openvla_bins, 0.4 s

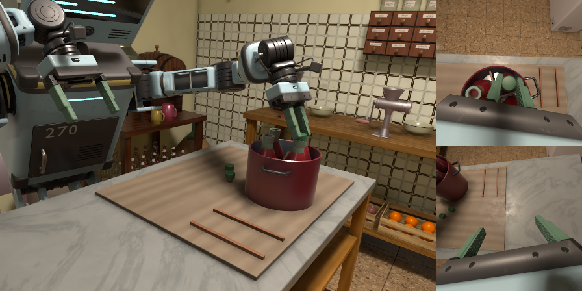R -259 -70 681, 47 89 1, -43 24 -87, 105. L 199 -31 792, 27 96 -10, -76 15 -64, 28. Base. Camera 393, 6 -95 -30

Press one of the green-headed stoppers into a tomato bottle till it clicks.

128 128 128 128 128 128 243 127 132 130 127 128 127 111 128 128 128
